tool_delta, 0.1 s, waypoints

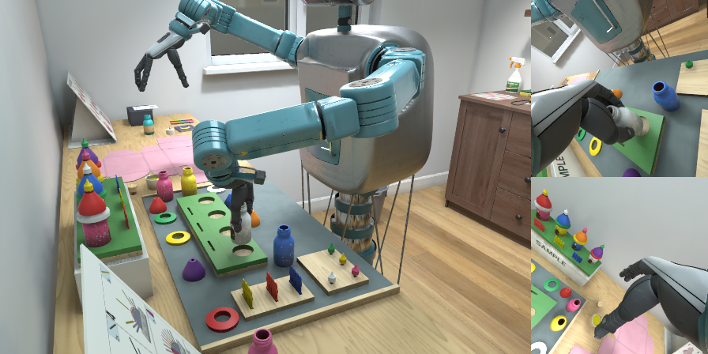R -277 184 1130, 0 100 0, -92 0 -40, 96, tips 15 -12 123, 21 106 124, 4 106 125. L -55 409 774, 0 100 0, -23 0 -97, 37, tips 15 -20 124, 21 -72 125, 4 -72 125. Base. Camera 520, 0 37 93, 100 1 0

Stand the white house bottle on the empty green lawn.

R500500500 L501495517500500513484t502473493i499517496m500510497 B500500500
